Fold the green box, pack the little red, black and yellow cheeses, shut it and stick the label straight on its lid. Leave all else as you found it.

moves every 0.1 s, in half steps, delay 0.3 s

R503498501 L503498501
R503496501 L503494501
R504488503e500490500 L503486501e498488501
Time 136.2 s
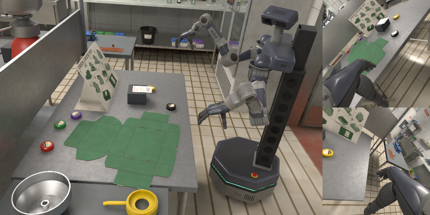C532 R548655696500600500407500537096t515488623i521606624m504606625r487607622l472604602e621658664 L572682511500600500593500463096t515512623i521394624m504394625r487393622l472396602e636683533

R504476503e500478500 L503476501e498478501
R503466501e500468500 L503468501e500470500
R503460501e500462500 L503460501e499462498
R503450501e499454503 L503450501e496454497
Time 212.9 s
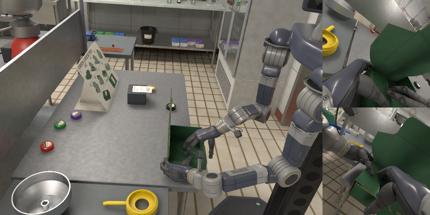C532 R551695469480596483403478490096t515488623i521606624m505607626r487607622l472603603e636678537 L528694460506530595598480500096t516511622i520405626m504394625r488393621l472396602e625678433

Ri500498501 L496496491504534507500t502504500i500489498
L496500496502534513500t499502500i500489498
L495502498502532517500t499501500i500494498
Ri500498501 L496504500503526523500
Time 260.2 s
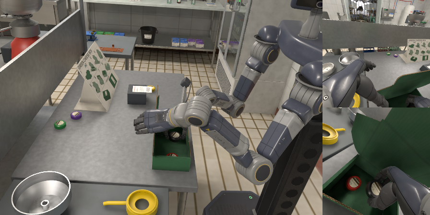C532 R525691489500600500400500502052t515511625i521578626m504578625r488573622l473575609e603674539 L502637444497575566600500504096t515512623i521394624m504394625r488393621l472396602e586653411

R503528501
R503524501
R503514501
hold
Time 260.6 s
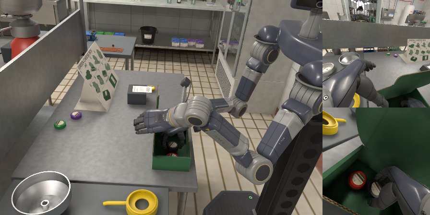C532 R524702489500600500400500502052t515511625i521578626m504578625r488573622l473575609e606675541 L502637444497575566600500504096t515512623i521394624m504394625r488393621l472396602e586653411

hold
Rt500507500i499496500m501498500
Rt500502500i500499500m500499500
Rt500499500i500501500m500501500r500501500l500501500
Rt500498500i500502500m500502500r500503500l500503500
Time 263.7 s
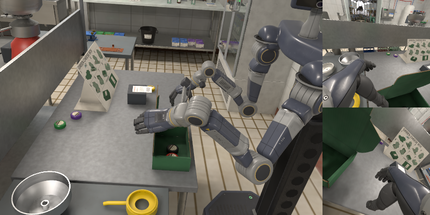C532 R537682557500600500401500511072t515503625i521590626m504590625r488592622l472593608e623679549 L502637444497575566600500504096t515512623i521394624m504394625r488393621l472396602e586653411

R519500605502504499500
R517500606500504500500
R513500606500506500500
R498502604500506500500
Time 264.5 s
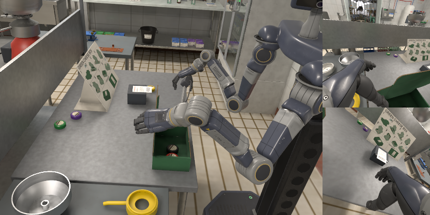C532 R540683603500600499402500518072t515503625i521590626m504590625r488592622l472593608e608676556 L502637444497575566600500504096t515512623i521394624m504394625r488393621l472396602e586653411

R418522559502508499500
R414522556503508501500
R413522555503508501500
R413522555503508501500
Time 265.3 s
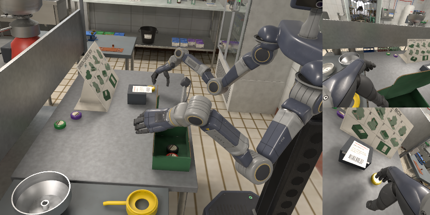C532 R505693631501600499404501529072t515503625i521590626m504590625r488592622l472593608e583659574 L502637444497575566600500504096t515512623i521394624m504394625r488393621l472396602e586653411

hold
R499498498
hold
R501500497t500501500i500499500m500498500r500498500l500495501
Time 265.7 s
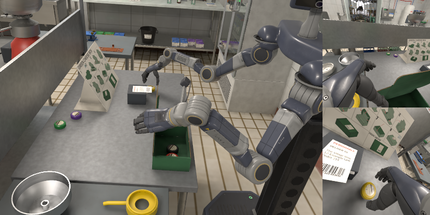C532 R493696639501600499405501532072t515503625i521590626m504590625r488592622l472593608e576649581 L502637444497575566600500504096t515512623i521394624m504394625r488393621l472396602e586654411

R503514496t500503500i500496500m500495500r500496500l500492501
R505532497l500492501
R505536497t500503500i500496500m500495500r500496500l500494500
R504528498t500503500i500496500m500495500r500496500l500494500
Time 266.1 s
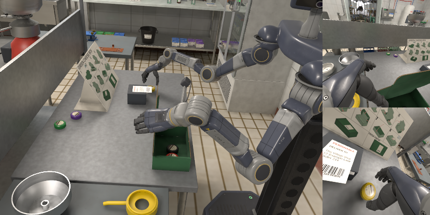C532 R493696638500600500405500532071t515503625i521590626m504590625r488591622l473590609e576649581 L502637444497575566600500504096t515512623i521394624m504394625r488393621l472396602e586654411

R502524499t500503500i500496500m500495500r500496500l500495500
R502522499t500503500i500496500m500495500r500495500l500494500
R502514499t500503500i500496500m500495500r500495500l500494500
Rt500503500i500495500m500495500r500495500l500494500
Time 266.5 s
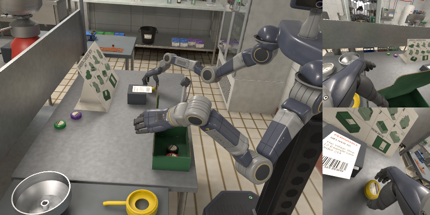C532 R494704638500600500405500532061t515508625i521584626m504582625r488585622l473580609e577650581 L502637444497575566600500504096t515512623i521394624m504394625r488393621l472396602e586653411

Rt500504500i500495500m500495500r500495500l500495500
Rt500499500i500495500m500500499r500495500l500495500
R504498498t500501500i500499500m500499500r500494500l500502500
Rt500506499i500498499m500498499
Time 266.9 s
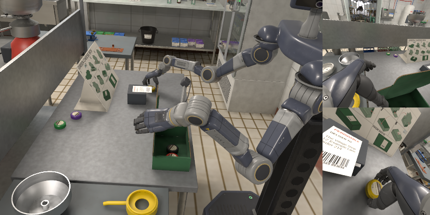C532 R494706638500600500405500532054t515509625i521579626m504578626r488579622l473573609e577650581 L502637444497575566600500504096t515512623i521394624m504394625r488393621l472396602e586653411

Rt500511499i500497499
hold
Rt500510500i500494500m500495500r500498500l500499500
Rl500498500
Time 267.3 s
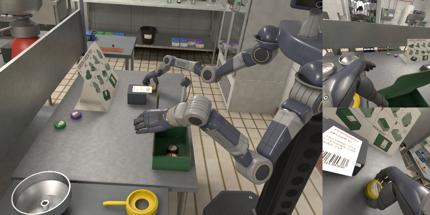C532 R494706638500600500405500532053t515510624i521579625m504578625r488573622l473575609e577650581 L502637444497575566600500504096t515512623i521394624m504394625r488393621l472396602e586653411

hold
R503496496m500495499
hold
hold
hold
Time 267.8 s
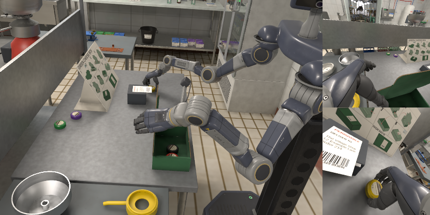C532 R494706638500600500405500532052t515510625i521578626m504577626r488572622l473573609e577650581 L502637444497575566600500504096t515512623i521394624m504394625r488393621l472396602e586653411

R504468498
R507442496
R524436486500496500500
R547446470500492500500
R568460457500490500500
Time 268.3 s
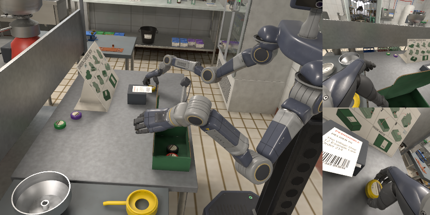C532 R494704638500600500405500532052t515510625i521578626m504577626r488572622l473573609e577651580 L502637444497575566600500504096t515512623i521394624m504394625r488393621l472396602e586653411

R585472451500486500500
R591478445499484498500
R591480445497486499500
R589480446497486499500
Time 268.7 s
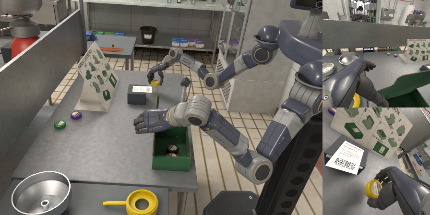C532 R505692631499600501404499527052t515510625i521578626m504577626r488572622l473573609e585662572 L502637444497575566600500504096t515512623i521394624m504394625r488393621l472396602e586653411

R588480443499484498500
R581482435499484498500
R570484425497486499500
R548486413497488499500
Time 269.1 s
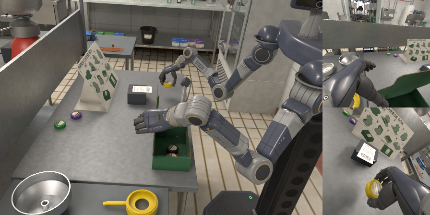C532 R523687621499600501402499517052t515510625i521578626m504577626r488572622l473573609e594669567 L502637444497575566600500504096t515512623i521394624m504394625r488393621l472396602e586653411

R525490402499488498500
R506496396499490498500
R496498394499492498500
R490498395500492500500
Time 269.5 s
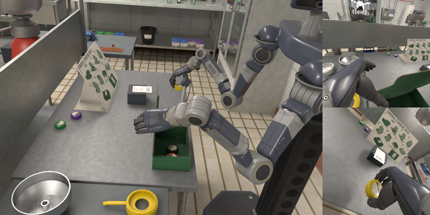C532 R537684604499600500400499507052t515510625i521578626m504577626r488572622l473573609e606675559 L502637444497575566600500504096t515512623i521394624m504394625r488393621l472396602e586653411

R488498396498492501500
R489496398498494501500
R489496398498494501500
R488498396500492500500
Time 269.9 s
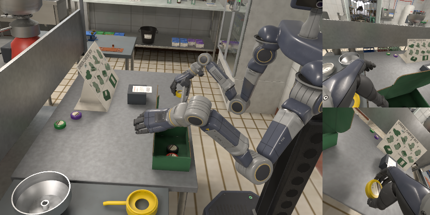C532 R537683581500600501400500500052t515510625i521578626m504577626r488572622l473573609e615678552 L502637444497575566600500504096t515512623i521394624m504394625r488393621l472396602e586653411

R488498396500492500500
R489496398498492501500
R489496398498492501500
R489498398500492500500
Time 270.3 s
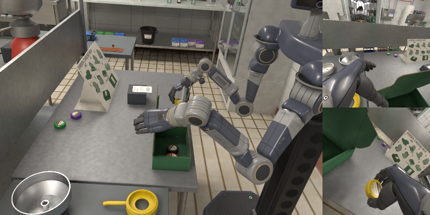C532 R534683558500600501400500495052t515510625i521578626m504577626r488572622l473573609e620678550 L502637444497575566600500504096t515512623i521394624m504394625r488393621l472396602e586653411

R489498398500492500500
R489498398498492501500
R489496398498492501500
R489496398500494500500t501510499i499495499
